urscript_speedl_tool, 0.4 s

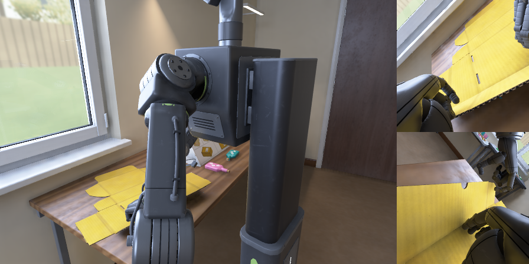R -127 534 828, -7 100 2, -41 -1 -91, 81, tips 14 -7 104, 18 86 105, 4 87 105, -11 86 102, -23 84 88. L -198 510 641, -6 100 4, 85 7 -52, 32, tips 12 -9 91, 13 -69 91, 5 -37 62, -8 -33 56, -18 -33 50. Base. Camera 552, 0 29 96, 100 1 0

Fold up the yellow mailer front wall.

speedl(in_tool([0.039, 0.004, -0.004, -0.02, -0.01, -0.21]), a=5) # right
rq_move(1) # right
set_thumb([0.000, 0.000, 0.000]) # right
set_index([0.000, 0.000, 0.000]) # right
set_middle([0.000, 0.000, 0.000]) # right
set_ring([0.000, 0.000, 0.000]) # right
set_little([0.000, 0.000, 0.000]) # right
speedl(in_tool([0.011, 0.077, -0.005, 0.00, -0.01, -0.21]), a=5) # left
rq_move(155) # left
set_thumb([0.000, 0.000, 0.000]) # left
set_index([0.000, 0.000, 0.000]) # left
set_middle([0.000, 0.000, 0.000]) # left
set_ring([0.000, 0.000, 0.000]) # left
set_little([0.000, 0.000, 0.000]) # left
set_base([0.000, 0.000, 0.000])
